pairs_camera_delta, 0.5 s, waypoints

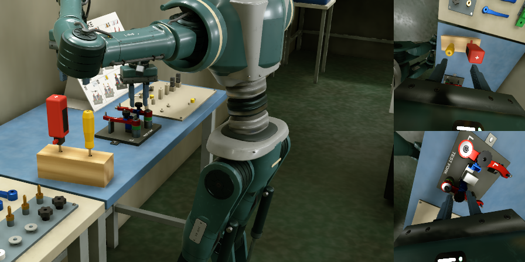R -188 -92 1868, -4 92 39, -93 10 -34, 32. L -310 -135 1470, -4 92 38, -93 -18 32, 56. Base. Camera 734, 4 -92 -39

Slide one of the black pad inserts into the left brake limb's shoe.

R: position x=+10 y=-39 z=+19 rotation rx=-0.1 ry=+3.3 rz=+1.6 grip=-5 | L: position x=+0 y=+0 z=+0 | base forward=+0 left=+0 turn_left=+0.0
